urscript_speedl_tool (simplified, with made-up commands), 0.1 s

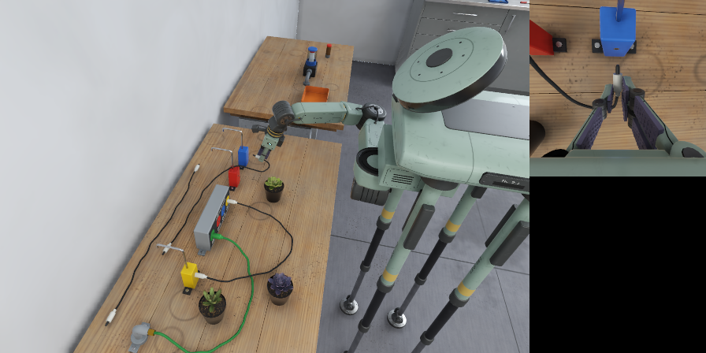R 14 920 1117, -28 95 16, 24 -9 97, 13. Base. Camera 975, 2 68 73, 100 -2 0

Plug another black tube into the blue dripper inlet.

speedl(in_tool([0.023, -0.003, -0.007, -0.43, -0.52, -0.12]), a=5)
rq_move(254)
set_base([0.000, 0.000, 0.00])
